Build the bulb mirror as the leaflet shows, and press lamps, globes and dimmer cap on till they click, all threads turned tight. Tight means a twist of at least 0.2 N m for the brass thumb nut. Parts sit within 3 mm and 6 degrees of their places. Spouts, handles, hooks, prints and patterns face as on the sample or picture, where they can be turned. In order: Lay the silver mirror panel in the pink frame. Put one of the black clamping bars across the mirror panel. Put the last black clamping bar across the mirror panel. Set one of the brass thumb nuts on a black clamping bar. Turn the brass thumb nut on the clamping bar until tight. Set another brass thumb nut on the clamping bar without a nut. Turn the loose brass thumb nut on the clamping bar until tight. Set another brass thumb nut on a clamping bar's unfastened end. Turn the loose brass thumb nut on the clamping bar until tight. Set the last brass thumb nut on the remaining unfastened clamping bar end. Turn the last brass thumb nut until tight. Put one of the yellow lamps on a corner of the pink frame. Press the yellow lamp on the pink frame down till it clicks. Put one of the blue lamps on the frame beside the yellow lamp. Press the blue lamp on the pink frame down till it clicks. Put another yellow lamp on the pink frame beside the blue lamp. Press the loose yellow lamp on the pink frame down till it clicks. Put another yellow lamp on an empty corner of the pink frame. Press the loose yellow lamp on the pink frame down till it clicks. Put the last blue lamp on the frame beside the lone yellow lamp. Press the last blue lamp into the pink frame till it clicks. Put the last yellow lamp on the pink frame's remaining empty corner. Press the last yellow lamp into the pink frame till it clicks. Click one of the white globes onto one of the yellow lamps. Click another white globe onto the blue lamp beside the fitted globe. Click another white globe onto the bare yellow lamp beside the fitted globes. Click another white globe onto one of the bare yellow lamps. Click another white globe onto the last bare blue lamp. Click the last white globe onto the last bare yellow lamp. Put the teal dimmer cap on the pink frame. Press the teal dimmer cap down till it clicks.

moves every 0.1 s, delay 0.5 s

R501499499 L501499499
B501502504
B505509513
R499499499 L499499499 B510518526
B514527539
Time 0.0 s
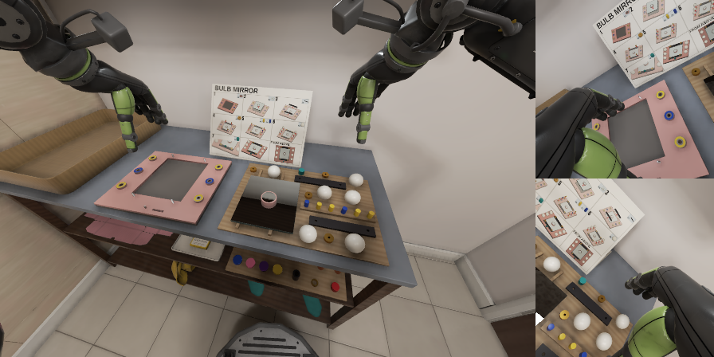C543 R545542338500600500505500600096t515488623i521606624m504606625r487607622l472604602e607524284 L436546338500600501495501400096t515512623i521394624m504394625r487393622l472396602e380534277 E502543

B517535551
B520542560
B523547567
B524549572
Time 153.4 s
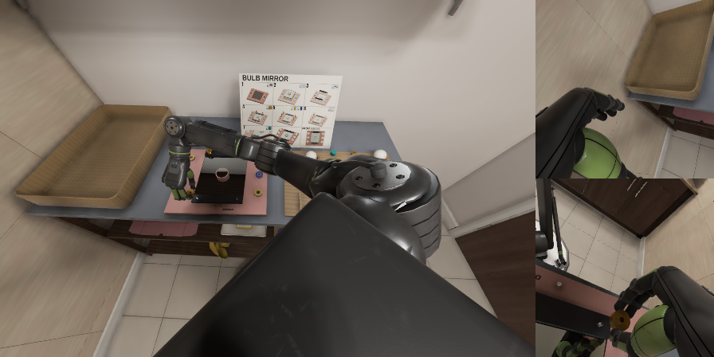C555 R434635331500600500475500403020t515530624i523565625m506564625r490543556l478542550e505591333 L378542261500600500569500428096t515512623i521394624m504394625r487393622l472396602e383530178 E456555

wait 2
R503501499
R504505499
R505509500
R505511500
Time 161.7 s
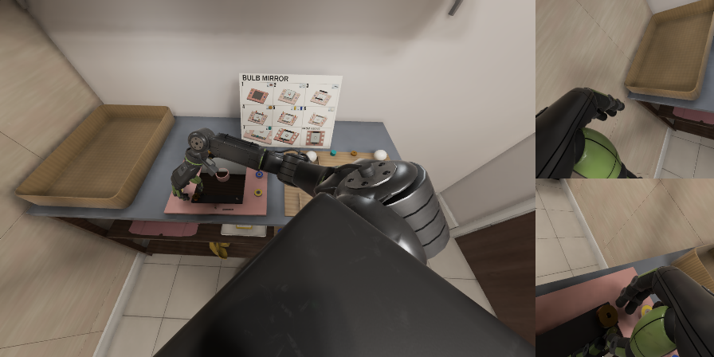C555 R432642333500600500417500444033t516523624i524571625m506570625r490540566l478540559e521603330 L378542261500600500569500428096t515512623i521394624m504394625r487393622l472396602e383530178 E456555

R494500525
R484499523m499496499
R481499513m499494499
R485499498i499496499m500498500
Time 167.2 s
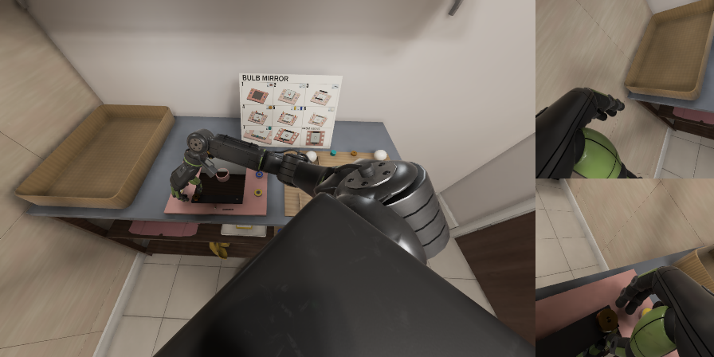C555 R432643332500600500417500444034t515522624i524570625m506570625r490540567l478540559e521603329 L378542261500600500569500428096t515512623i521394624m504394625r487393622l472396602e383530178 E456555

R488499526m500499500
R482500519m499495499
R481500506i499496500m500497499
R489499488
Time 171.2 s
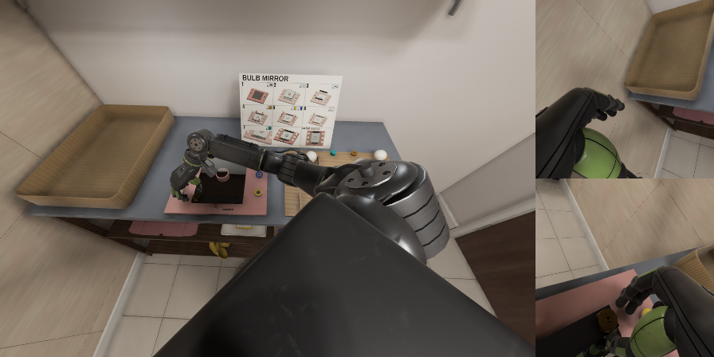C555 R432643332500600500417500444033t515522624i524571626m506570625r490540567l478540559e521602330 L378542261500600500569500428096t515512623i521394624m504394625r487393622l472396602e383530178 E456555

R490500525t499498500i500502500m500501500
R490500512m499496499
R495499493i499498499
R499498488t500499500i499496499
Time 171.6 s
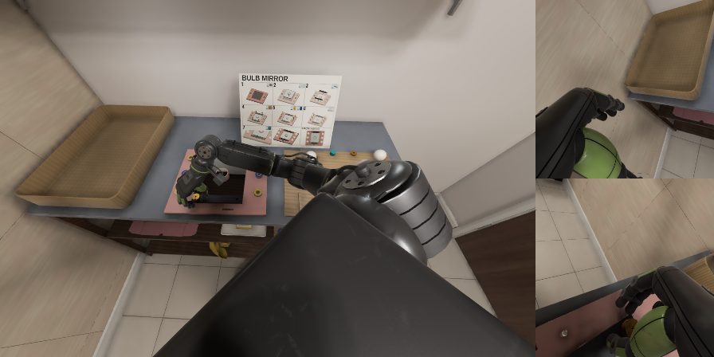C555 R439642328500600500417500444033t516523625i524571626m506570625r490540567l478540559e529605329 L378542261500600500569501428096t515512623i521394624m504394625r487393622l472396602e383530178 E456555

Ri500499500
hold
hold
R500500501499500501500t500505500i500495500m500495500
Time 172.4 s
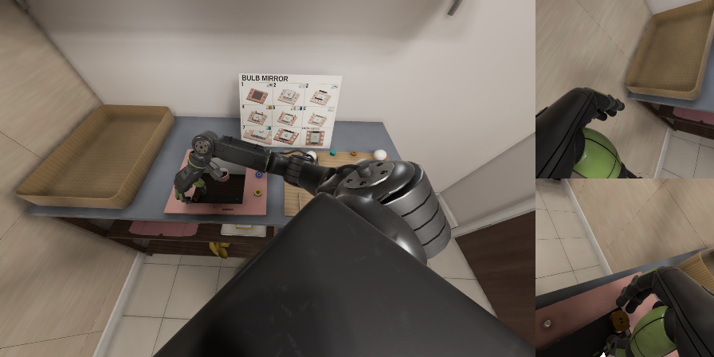C555 R436642331500600500417500444036t515521625i524572625m506572625r490540567l478540559e525604330 L378542261500600500569501428096t515512623i521394624m504394625r487393622l472396602e383530178 E456555

R501499500500506500500t500505500m500495500
R502500500500511501500t500500499i500500499m500495500
R502500499500514501500m500495500
R502499499499516500500t502507498i499495499m500498499r500500499
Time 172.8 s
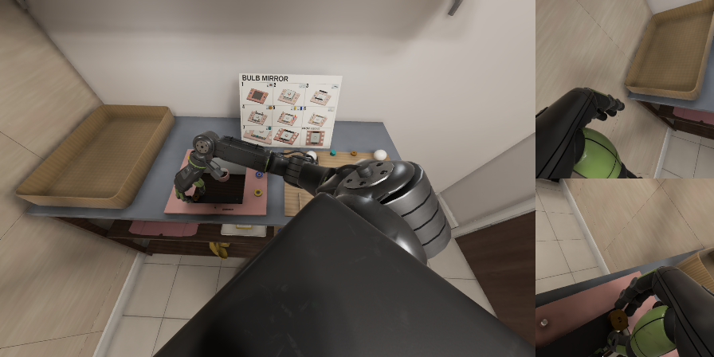C555 R435643331498600499417498445026t515526625i524567626m506567625r490540567l478540559e526604330 L378542261500600500569500428096t515512623i521394624m504394625r487393622l472396602e383530178 E456555

R502499500499518500500t503519495i499490498m500494496r500500497l501500498
R502499500500519500500t504529491i498486496m499489494
R502499499500518500500t504524493i498489497m500490496r500500497l501501497
R501499499500518500500t505524492i498487496m500490495r500500497
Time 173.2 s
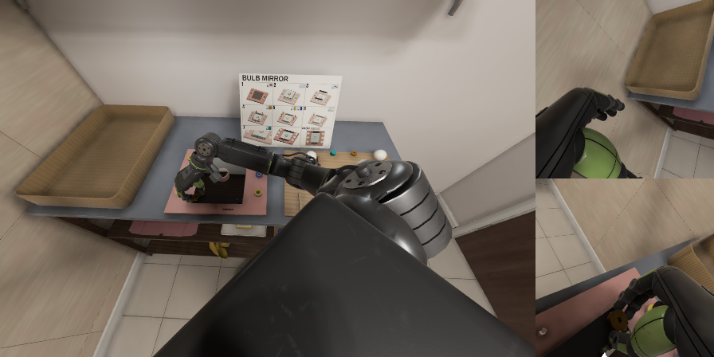C555 R435643331498600499411498455021t514527625i524565625m506561626r490540567l478540559e528605329 L378542261500600500569500428096t515512623i521394624m504394625r487393622l472396602e383530178 E456555

R501499499500518500500t506526491i497485495m500488495r500500497l501500498
R501499498500516500500t506528489i497484494m499487493r500500497l500500498
R501499498500513500500m499487494r500500497l500500498
R501499498500508500500l500500498
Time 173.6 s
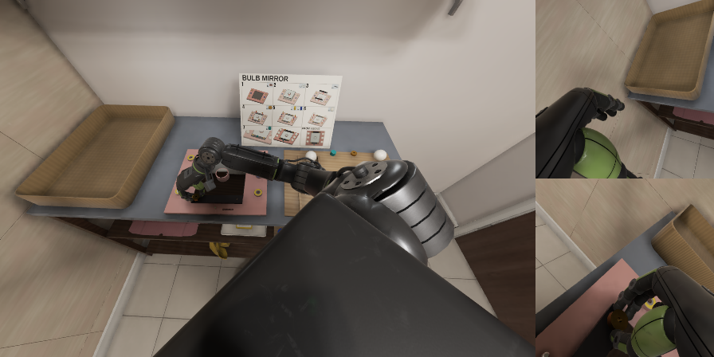C555 R436643331498600499402498481017t513530624i524564625m506561625r490540564l479540558e531608326 L378542261500600500569500428096t515512623i521394624m504394625r487393622l472396602e383530178 E456555

Rr500501497l500501498
hold
hold
R500499499500492499500t504515496i499492498m500494498
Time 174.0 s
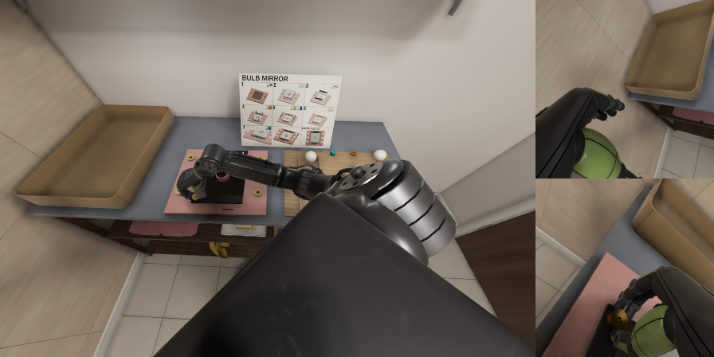C555 R436643331498600500400498506017t513530624i524564625m506561625r490540561l479540555e533611322 L378542261500600500569500428096t515512623i521394624m504394625r487393622l472396602e383530178 E456555

R500499499500484498500t500499500i500499500m500499500r500499501l500499501
R500499498500481499500t499498500i500502500m500502500
R500499498500482500500t499496500i500504500m500504500
R501499499500489500500t500493500i500508500m500510500r500500502l500500502
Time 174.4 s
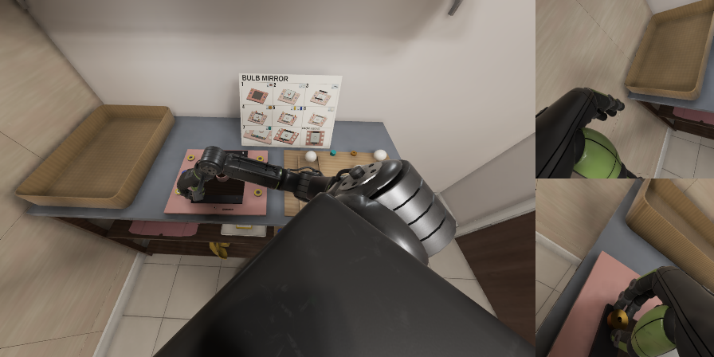C555 R436643331498600500401498511017t513530624i524564625m506561625r490541558l478541552e533612321 L378542261500600500569500428096t515512623i521394624m504394625r487393622l472396602e383530178 E456555

Rt501494500i500506500m500511500r500500503l500500503
Rt502496500m500507500r500499503
Rt502499500m500502500r500500502
Rt501501500i499500500m500499500r500500502l500500502
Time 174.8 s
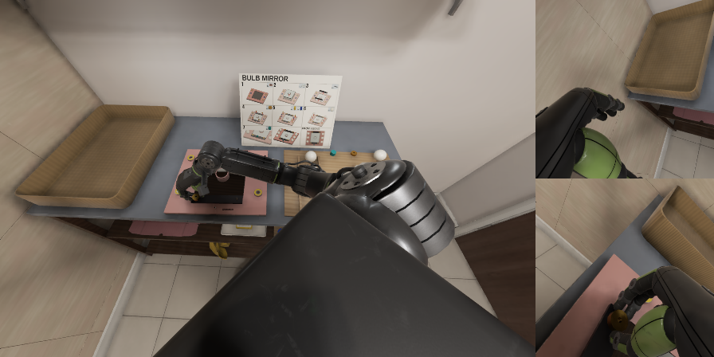C555 R435643331500600500401500489022t513527624i524565626m506562625r490540558l478540553e532609325 L378542261500600500569500428096t515512623i521394624m504394625r487393622l472396602e383530178 E456555

Rr500500502
R498499505500499500500i500499500m500499500r500500502
R494499515500497500500i500499500r500501503l501499502
R491499510500495500500
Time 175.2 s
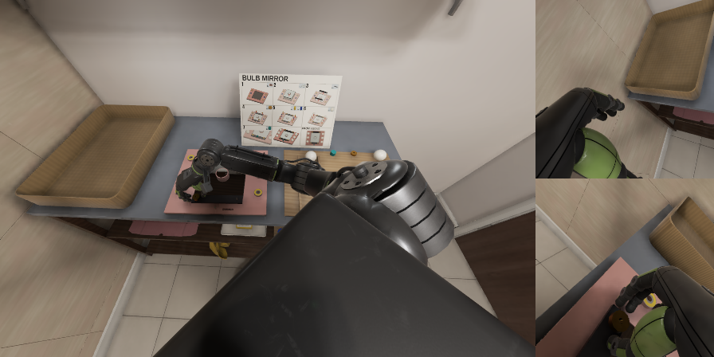C555 R435643331500600500401500483036t515521624i524572626m506572625r490539562l478540556e531608326 L378542261500600500569501428096t515512623i521394624m504394625r487393622l472396602e383530178 E456555

R492499490501495501500
R500499475501495500500
R512498473500495500500
R519499481499495500500t507505500
R520499499500495500500t505506500
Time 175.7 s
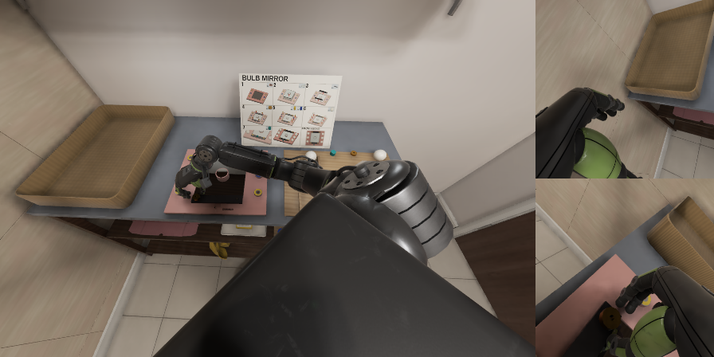C555 R433643335500600500402500480034t515522624i524571626m506571625r490540565l478540559e529607327 L378542261500600500569501428096t515512623i521394624m504394625r487393622l472396602e383530178 E456555

R512499517500496500500t501502500
R500500527499496500500
R490500526500495500500
R482499515500495500500m500495499
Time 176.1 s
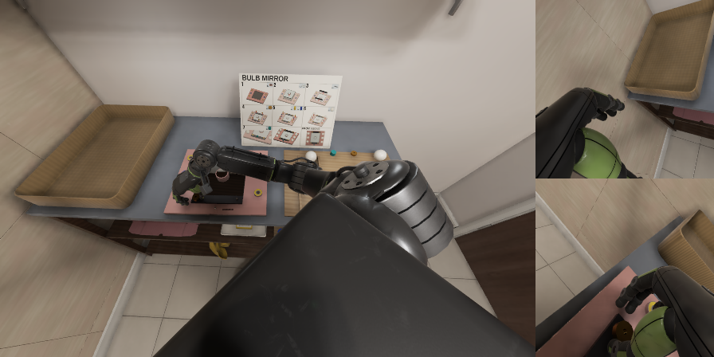C555 R435643326500600500404500472036t513520625i524571626m506571625r490540566l479539559e529608326 L378542261500600500569500428096t515512623i521394624m504394625r487393622l472396602e383530178 E456555

R484499498500495500500i499496499m500499500
R492499481500495500500i500499500
R504499474501495500500
R516498475500495501500
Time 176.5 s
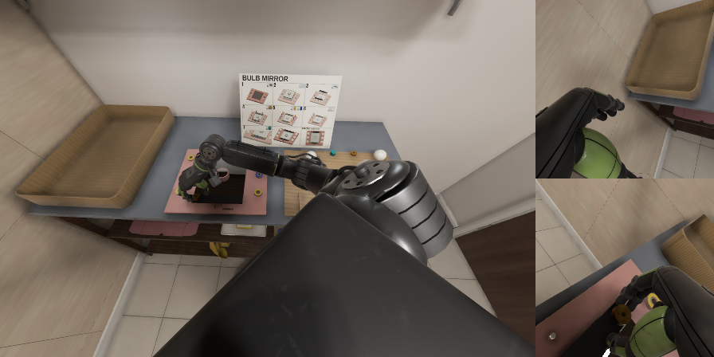C555 R437643334500600500406500466035t515523625i525575626m507573626r490540566l479539559e532606329 L378542261500600500569501428096t515512623i521394624m504394625r487393622l472396602e383530178 E456555

R521499485499495500500t507504500
R519499503500496500500t506506499
R509499519500496500500t501501500
R495500526500495500500
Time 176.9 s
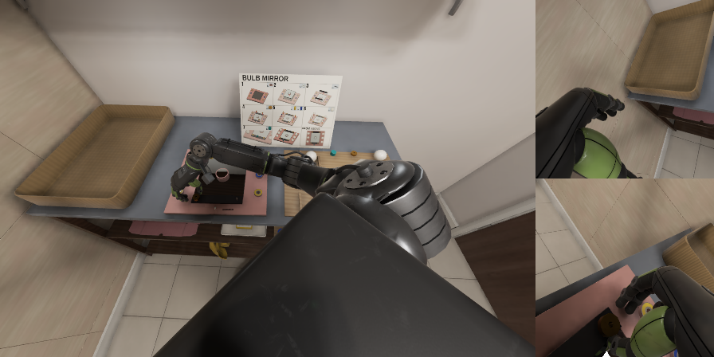C555 R432643331500600500409500458035t511521625i524571625m507571625r490540566l479539559e525604329 L378542261500600500569500428096t515512623i521394624m504394625r487393622l472396602e383530178 E456555

R489499519500495500500t499498500i500502500m499498499
R492499500500496500500t499498500
R498499489500497500500i499498499
R501498491
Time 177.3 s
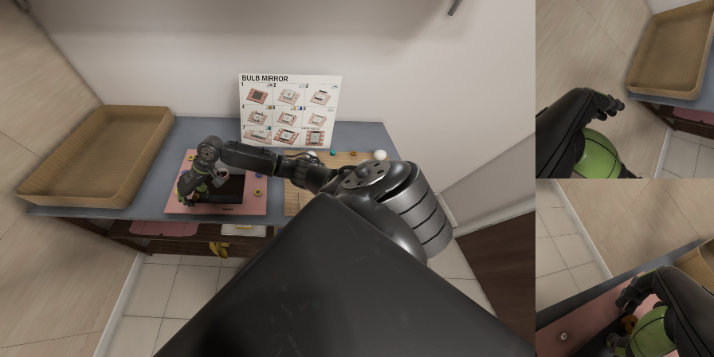C555 R439643329500600500412500452033t516524624i524571626m507572626r490540566l479539559e531605329 L378542261500600500569501428096t515512623i521394624m504394625r487393622l472396602e383530178 E456555

R501498497
hold
hold
hold
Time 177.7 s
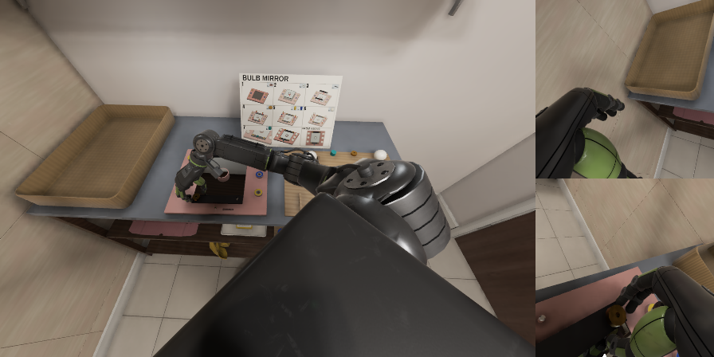C555 R436643332500600499416500446036t515522624i524573626m506572625r490540566l479539559e526603330 L378542261500600500569500428096t515512623i521394624m504394625r487393622l472396602e383530178 E456555

R501499501500500501500t500505500i500496500m500495500
R502499502
R502500501500500501500t500505500i500496500m500495500
Rt500505500i500496500m500495500
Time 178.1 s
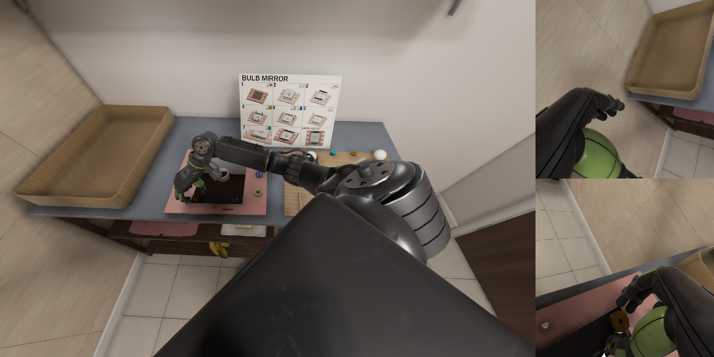C555 R435643331500600500416500445036t515521624i523572625m506572625r490540566l479539559e525603330 L378542261500600500569501428096t515512623i521394624m504394625r487393622l472396602e383530178 E456555

R502499500500503500500t500504500i500496500m500495500
R502499500499506500500t500505500i500496500m500495500
R501499500499510501500t500499500i500501500m500495500
R501499500500514500500t501505498i500498499m500498499
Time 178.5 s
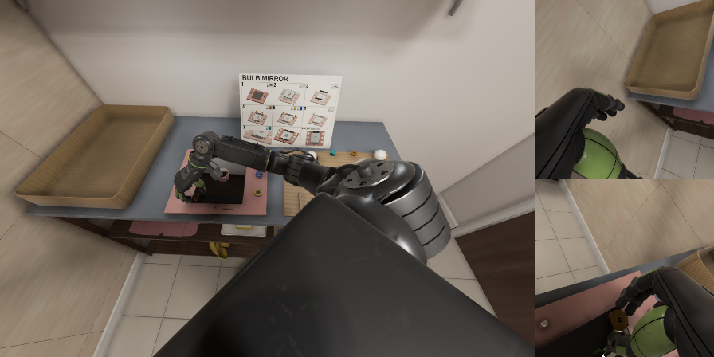C555 R435643331499600500416499445028t515525624i523569625m506568625r490540566l479539559e526603330 L378542261500600500569500428096t515512623i521394624m504394625r487393622l472396602e383530178 E456555

R502499500500517500500t502516495i499493498m500494497r500500498l500500498
R502499499500518500500t503522493i499490497m500492496r500500497
R502499499500518500500l501500497
R501499499500518501500t505521493i498489497m500491496r500500497
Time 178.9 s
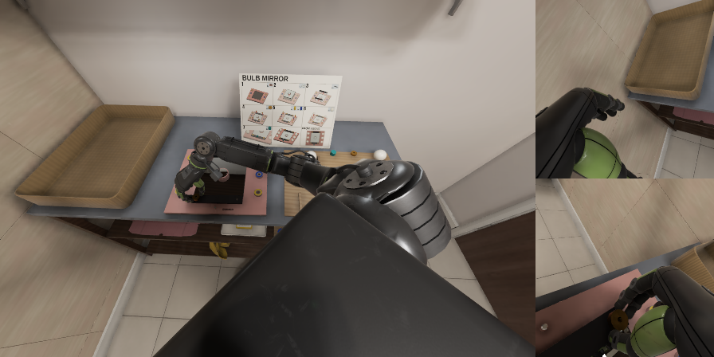C555 R435643331499600499413498450022t515528625i524566626m506563626r490540566l479539559e527604330 L378542261500600500569500428096t515512623i521394624m504394625r487393622l472396602e383530178 E456555

R501499499500518501500t506523492i498488496m499489495r500500497l501501498
R501498499500518500500t507520493i498489497m499491496l500500498
R501499498500517500500t508523492i498488497m499490496r500500497l500500498
R501499499500514500500t509526490i497487496m500489495l500500498
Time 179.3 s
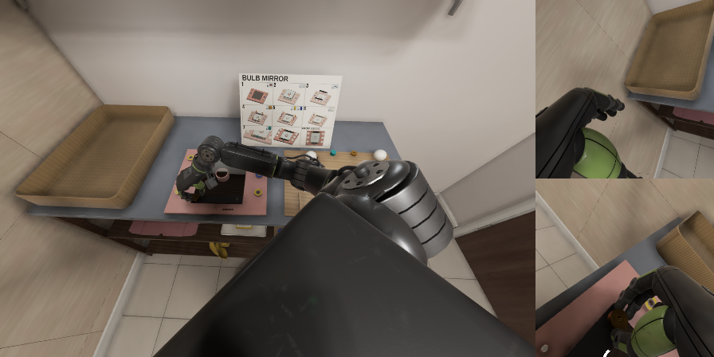C555 R436643332499600499403499474018t513531624i524565625m506562625r490540564l479539558e531606328 L378542261500600500569500428096t515512623i521394624m504394625r487393622l472396602e383530178 E456555

R501499499500508500500r500501497l500501498
Rt510526490l500501498
Rl500501498
Rt511526490r499501498
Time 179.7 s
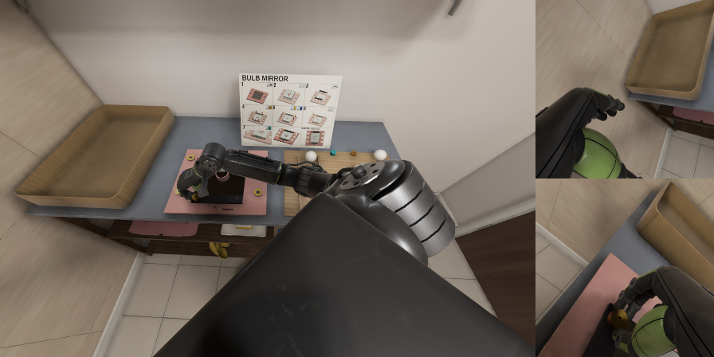C555 R436643332498600500400498501017t511531623i524564625m506561625r490540561l479540555e533610324 L378542261500600500569500428096t515512623i521394624m504394625r487393622l472396602e383530178 E456555

R501499499500501500500
R501499498500506500500
R501499498500511500500t511526490i498486495r500502499l500501499
R501499498500513500500
R501499498500513500500
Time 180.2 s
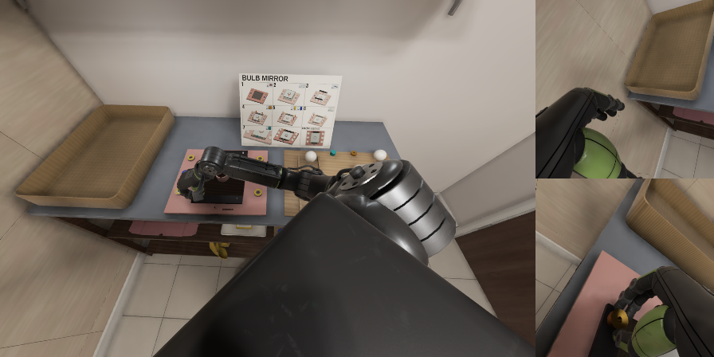C555 R436643332498600500401498511016t511532623i524564625m506561624r491541558l479541552e534612322 L378542261500600500569500428096t515512623i521394624m504394625r487393622l472396602e383530178 E456555

R501499498500513500500t512526490
R501499498500513500500
R501499498500508500500t514526490
hold
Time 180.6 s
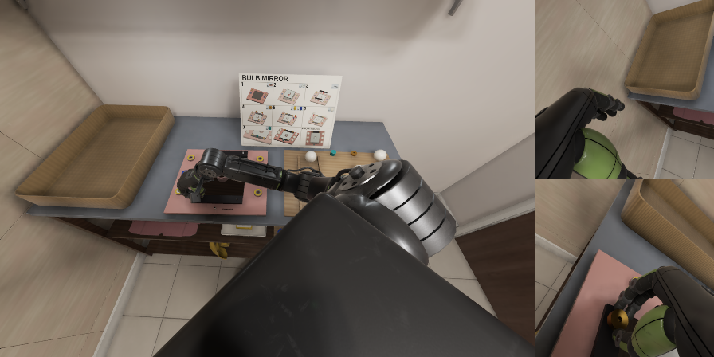C555 R436643331498600500402498519016t511532624i524564625m506561624r490542556l478541551e533613320 L378542261500600500569500428096t515512623i521394624m504394625r487393622l472396602e383530178 E456555

hold
R501499498500506500500
R501499497500511500500t515526489i497486495
R501499497500513500500
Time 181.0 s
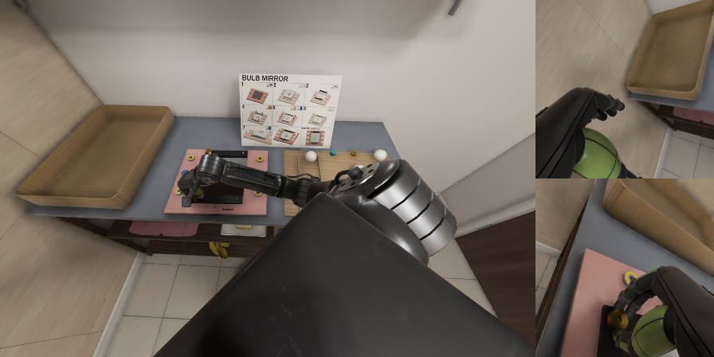C555 R436643331498600501407498538016t511532623i524564625m506561625r490543556l478542550e532615316 L378542261500600500569500428096t515512623i521394624m504394625r487393622l472396602e383530178 E456555

R500499497499512500500
R500499497499508500500
Rt516525490i496484495
Ri497483494m499494497
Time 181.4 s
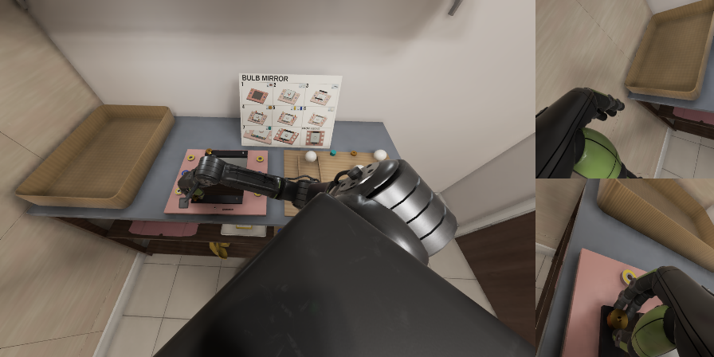C555 R436643331498600501409498542016t511532624i525564625m506561625r490543556l478542550e532616315 L378542261500600500569500428096t515512623i521394624m504394625r487393622l472396602e383530178 E456555

R498498495500500500500
Rm500496498
R500499499
Ri497482494m500498500
